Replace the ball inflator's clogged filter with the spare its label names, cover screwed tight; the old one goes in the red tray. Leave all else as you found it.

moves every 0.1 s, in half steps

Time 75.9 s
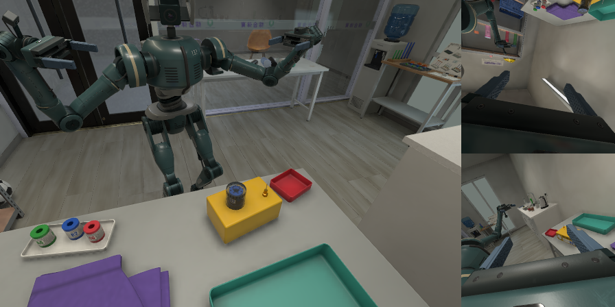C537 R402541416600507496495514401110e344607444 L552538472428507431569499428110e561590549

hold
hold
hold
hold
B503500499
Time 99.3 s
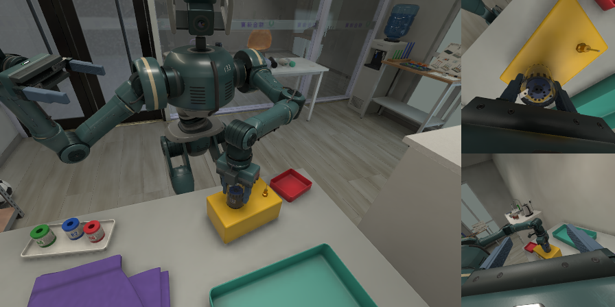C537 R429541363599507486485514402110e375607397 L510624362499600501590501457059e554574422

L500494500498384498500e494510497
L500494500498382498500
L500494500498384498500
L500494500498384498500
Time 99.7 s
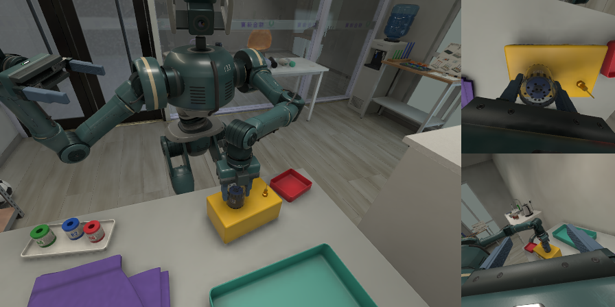C537 R429541363599507486485514402110e375607397 L510624362499600500592501539059e554577423

L500492500500384498500
L498492500500384498500
L498492500500384498500
L498492500500384498500
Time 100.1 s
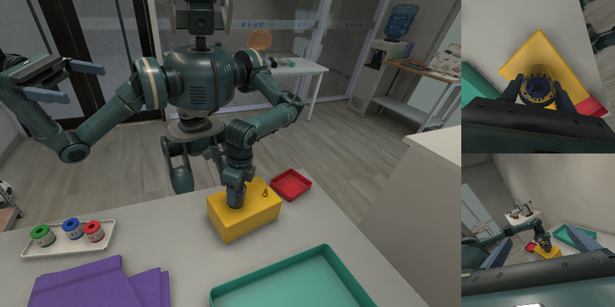C537 R429541363599507486485514402110e375607397 L510623362499600500533501595059e554578423

L498490500500384498500
L498490500500388498500
L498490500500398498500
L498490500500416498500
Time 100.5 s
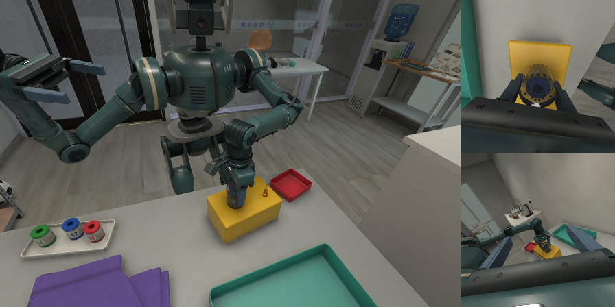C537 R429541363599507486485514402110e375607397 L510623362499600500458500591059e553579423

L498490500500450498500
hold
hold
L498490500500500500500
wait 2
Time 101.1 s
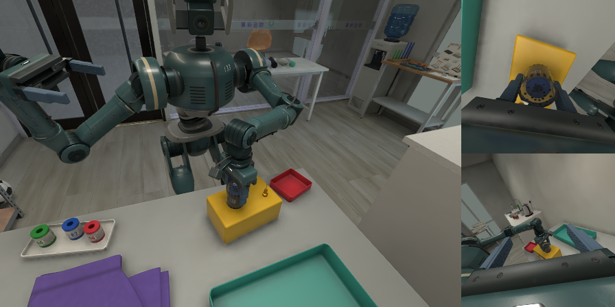C537 R429541363599507486485514402110e375607397 L510623362500600500445500583059e553580423

L500500500500500500500
hold
hold
hold
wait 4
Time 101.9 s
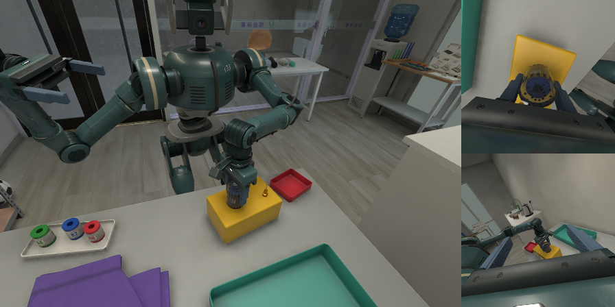C537 R429541363599507486485514402110e375607397 L510623362500600500445500583059e553580423

L500500500500502500511
L500496500500510500500
L498492500500524498500
L498494500500558498500
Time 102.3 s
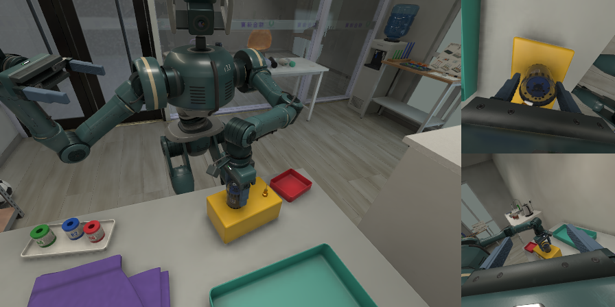C537 R429541363599507486485514402110e375607397 L510622362500600500456500590070e553579422

L498498500502594500500
L502500500502610500500
L502500500500616500500
L500500500500616500500
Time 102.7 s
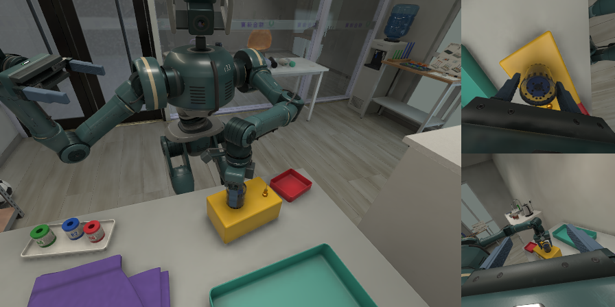C537 R429541363599507486485514402110e375607397 L510622362500600500533500594070e554577422

L500502500502618500500
L500502500502614500500
L500500500500614500500
L500500500500614500500
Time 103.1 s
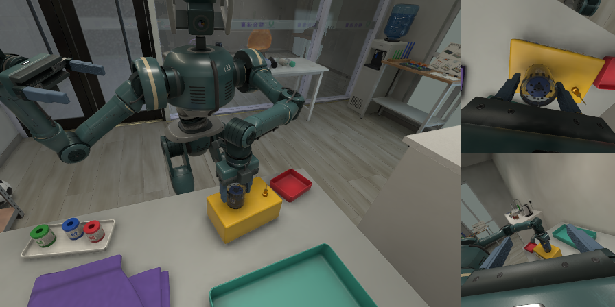C537 R429541363599507486485514402110e375607397 L510622362500600500592500539070e554575422

L500500500500616500500
L500502500500616500500
L500500500500616500500
L500500500502614500500
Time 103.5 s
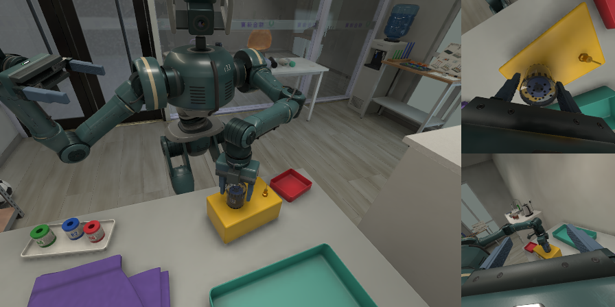C537 R429541363599507486485514402110e375607397 L510623362500600500591500458070e554573422

L500500500502616500500
L500500500500616500500
L500500500500616500500
L500502500500616500500
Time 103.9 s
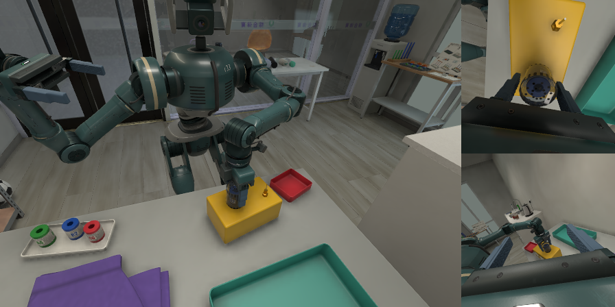C537 R429541363599507486485514402110e375607397 L510623362500600500530500405070e554572422

L500502500502616500500
L502500500502614500500e502504502
L500500500500614500500
L500502500500616500500
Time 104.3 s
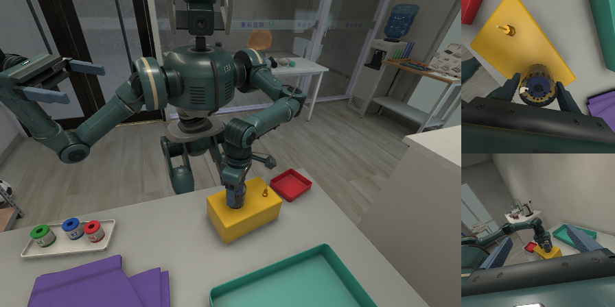C537 R429541363599507486485514402110e375607397 L510623362500600500450500413070e554572422

L500500500500612500500
L500500500502586500500
L500500500500556500500
L500500500500526500500
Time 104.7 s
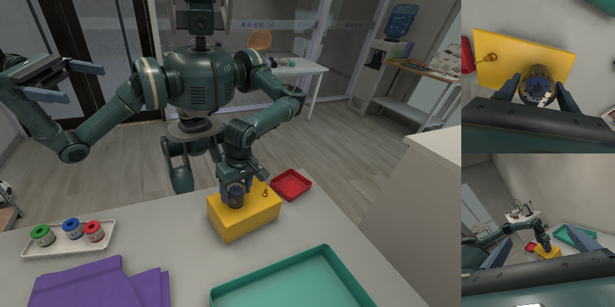C537 R429541363599507486485514402110e375607397 L510623362500600500412500452070e554572422

L500500500500508500500
L500500500
hold
L500500500500500500477
hold
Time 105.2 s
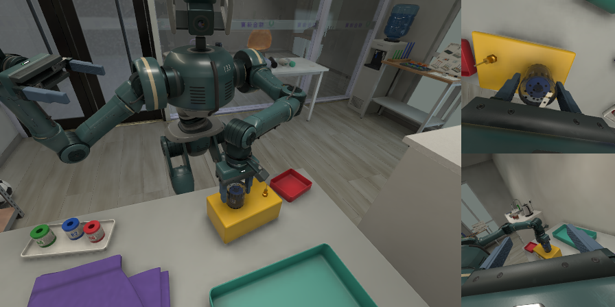C537 R429541363599507486485514402110e375607397 L510623362500600500412500453069e555572422

hold
hold
L500500500500494500500
L500500500500464500500
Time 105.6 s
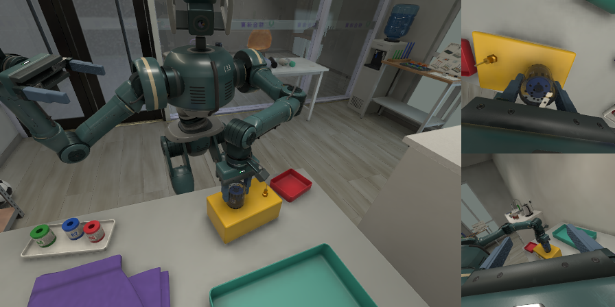C537 R429541363599507486485514402110e375607397 L510623362500600500412500452059e555572422

L500498500500428500500
L500498500500402500500
L500498500498390500500
L500498500498386500500
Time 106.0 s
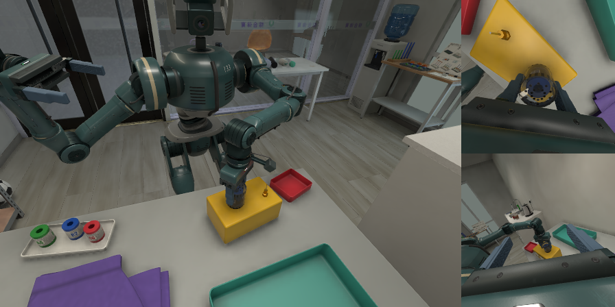C537 R429541363599507486485514402110e375607397 L510623362500600500458500409059e555572422

L500498500498386500500
L500496500498384498500
L500496500498384498500e500508502
L500496500498386498500
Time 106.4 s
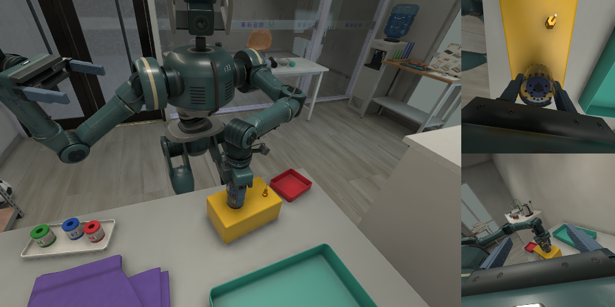C537 R429541363599507486485514402110e375607397 L510623362499600500539501408059e554573422

L500496500498386498500
L500494500498382498500
L500494500498382498500
L500494500498386498500
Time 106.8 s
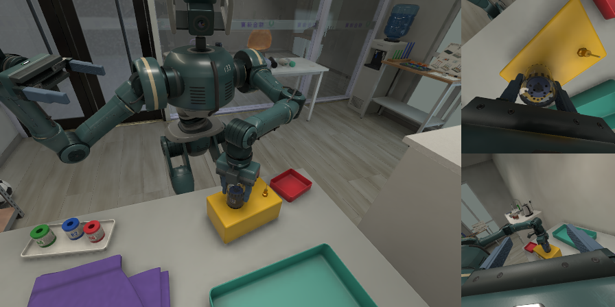C537 R429541363599507486485514402110e375607397 L510623362499600500594501467059e554574422

L500494500498384498500
L500494500498384498500
L500492500498384498500
L500492500500386498500e494508499
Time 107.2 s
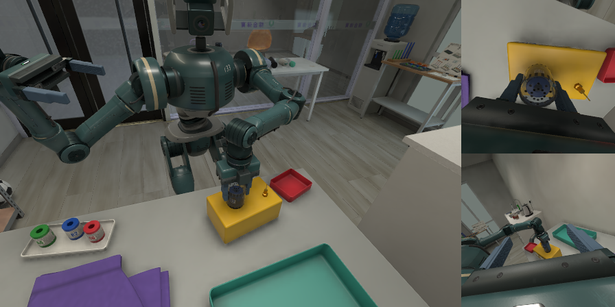C537 R429541363599507486485514402110e375607397 L510623362499600500588501547059e554575422

L498492500500382498500
L498492500500384498500
L498490500500384498500
L498490500500386498500
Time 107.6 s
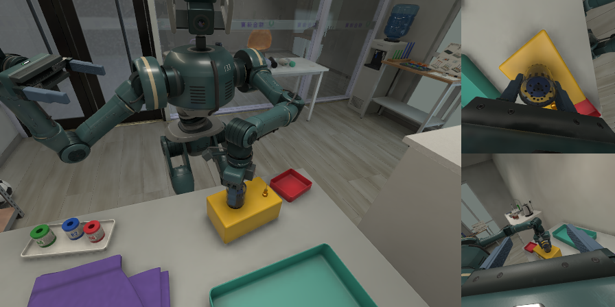C537 R429541363599507486485514402110e375607397 L510622362499600500524501597059e554577423

L498492502500386498500
L500502502500396500500
L502502500500416500500
L500500500500448500500
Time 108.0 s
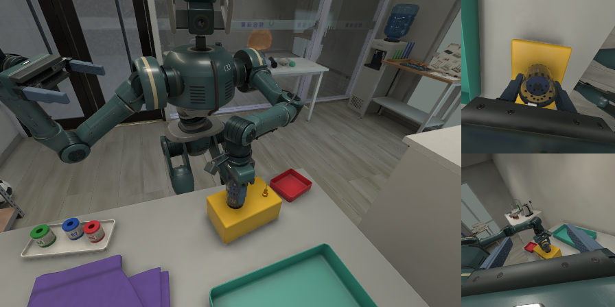C537 R429541363599507486485514402110e375607397 L510621362500600500453500588059e553578422

hold
hold
hold
R500500500500500500460 L502486500
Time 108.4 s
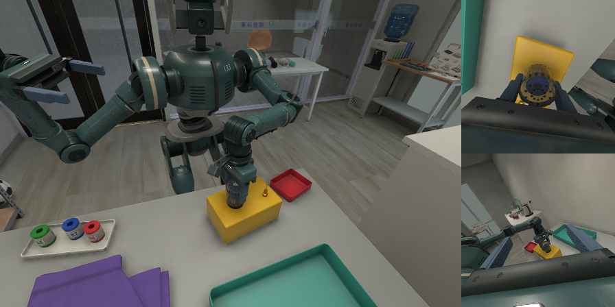C537 R429541363599507486485514402110e375607397 L510621362500600500446500584059e553578422

R502502500500500500460 L502468500
R516510500500500500460 L500444500
R536520501500500500466 L502428502
R563536500e510514503 L513414508498496498500e516430504
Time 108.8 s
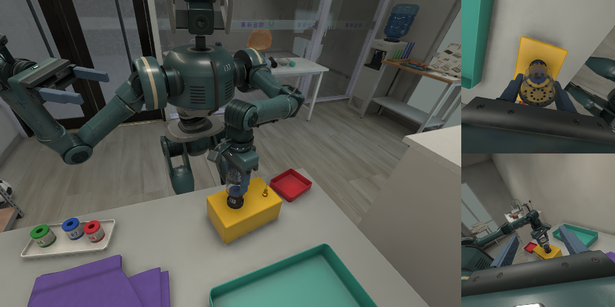C537 R434544363599507486485514402078e376609397 L510609362500600500446500584059e553572422

R585548499e521538513 L532412518496494498500e538412517
R601558501 L560436536494490497500e568426533
R605560501 L579470548493488495500e590448552
R593556500 L579494548493488495500e586476553
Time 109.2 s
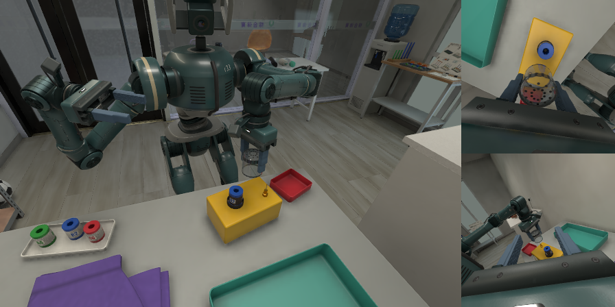C537 R455555363599507486485514402066e381617400 L523598370504600494440507579059e566557428

R575546499 L565496540495490495500e566458553
R567542498 L558500537496492498500e547412560
R577546498 L569500543495490495500e539382577
R595554498 L586498553493486495500e537390591
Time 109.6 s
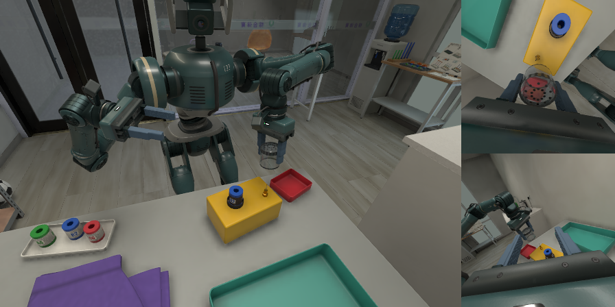C537 R471565362599507486485514402066e384621402 L537598379507599490435512575059e577542441

R599560498503506510500 L595500558493486495500e534414595
R589560497509512525500 L597500559493486495500e532438595
R577556496513518540500e493432429 L592498558493486495500e531458589
R567554494516522548500e518424407 L588498555493486495500e532474585
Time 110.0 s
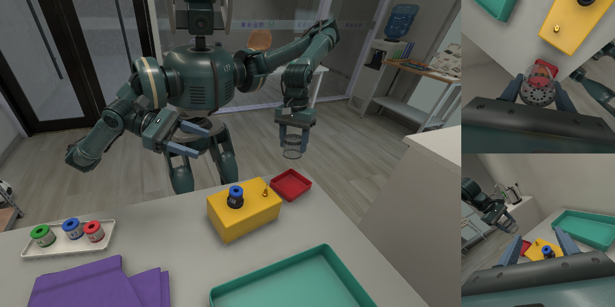C537 R489578362594528479474516405066e384614394 L556597391512598485428519566059e584527461

R559552493518524551500e559440403 L584500551493488495500e530488578
R557552493520526551500e595456403 L582500551495488495500e533502577
R559552493520526553500e622460411 L582498551493488495500e536516579
R559556495519528557500e639458423 L590498556493488493500
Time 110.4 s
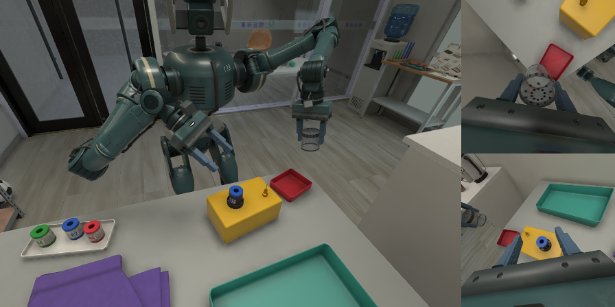C537 R502589361572563470451515414066e402604374 L574597402517597481423525559059e592527478

R557562499519528559500e640458441 L593500558493486493500e541544590
R548570502519526559500e618444456 L593500558491486493500e541560592
R536576502517524555500e587436469 L593500558491486495500e535572589
R518564500512516536500e541452481 L590498556493488495500e524568584
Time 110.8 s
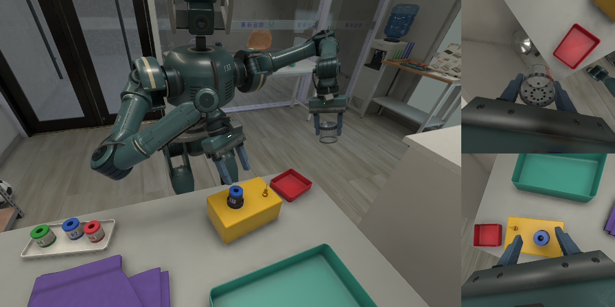C537 R511604361535589470433501426066e426593364 L594597414523595476419532549059e600539497

R506548501506508517500e507476493 L584498553493488495500e513566570
R500526500e494492497 L563498540495490495500e507548553
L543500528497492496500
L521500513
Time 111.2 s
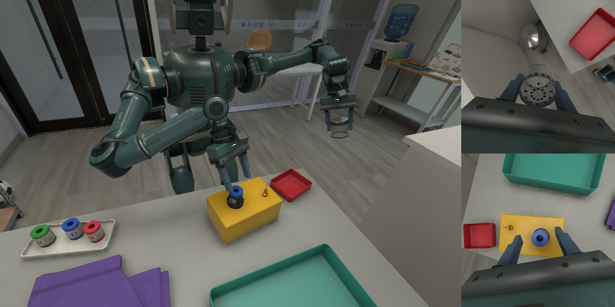C537 R511608361531590471432500427066e427590363 L606597422527593475417536542059e602550510

hold
hold
hold
hold
R500518504500500500492
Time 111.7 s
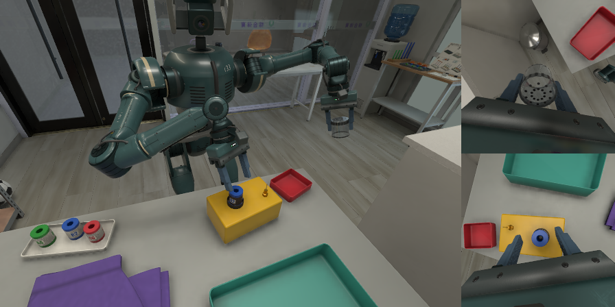C537 R511608361531590471432500427066e427590363 L606597422527593475417536542059e602550510

R499538506
R500554504
R500560500
R498554500
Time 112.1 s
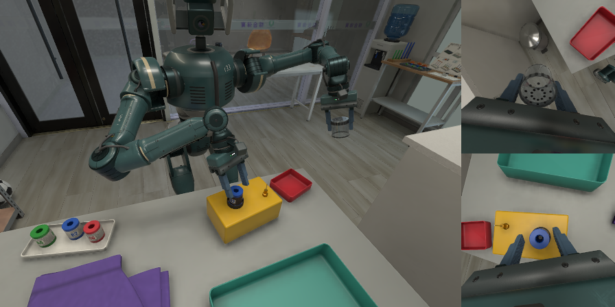C537 R511618362531590471432500427058e425595365 L606597422527593475417536542059e602550510

R500544502
R500524500
hold
hold
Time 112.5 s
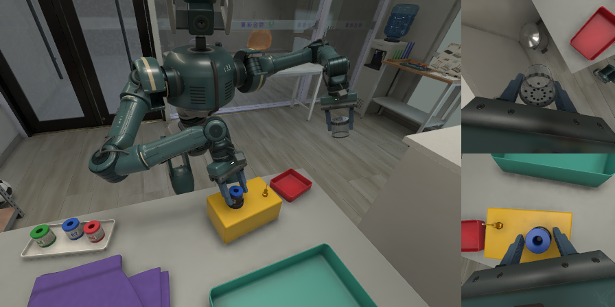C537 R511624362531590471432500427058e423598366 L606597422527593475417536542059e602550510

hold
R500500500500500500470
hold
hold
hold
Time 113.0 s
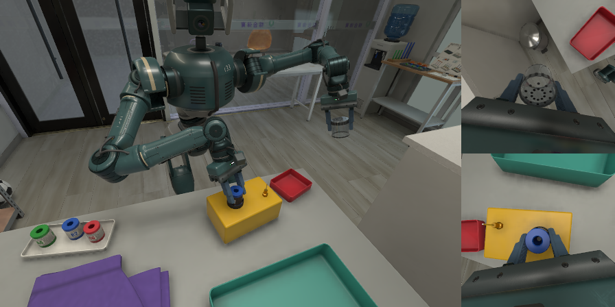C537 R511624362531590471432500427040e423598366 L606597422527593475417536542059e602550510

hold
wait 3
R500490500
R500478500
R500468502
